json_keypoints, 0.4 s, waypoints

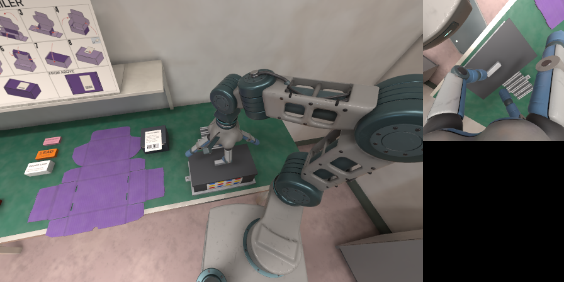R 333 166 209, 2 0 -100, 95 30 2, 44, tips 0 -31 157, 124 0 138, 0 31 158, -124 0 138. Base. Head 6 56. Camera 11 171 741, 56 6 -83, 11 -99 0
{"arm": {"points": [331.1, 165.6, 329.4, 302.9, 156.4, 208.9, 363.5, 175.7, 210.0], "thumb": [0.0, -31.2, 157.3], "index": [123.7, 0.0, 138.4], "middle": [0.0, 31.4, 157.6], "ring": [-123.8, 0.0, 138.2]}, "base": [0.0, 0.0, 0.000], "head": [0.113, 0.976]}

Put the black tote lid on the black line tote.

{"arm": {"points": [331.3, 166.2, 334.2, 302.9, 156.4, 213.8, 363.4, 175.7, 214.7], "thumb": [0.0, -32.1, 157.3], "index": [124.0, 0.0, 137.9], "middle": [0.0, 31.7, 157.5]}, "base": [0.0, 0.1, 0.000]}
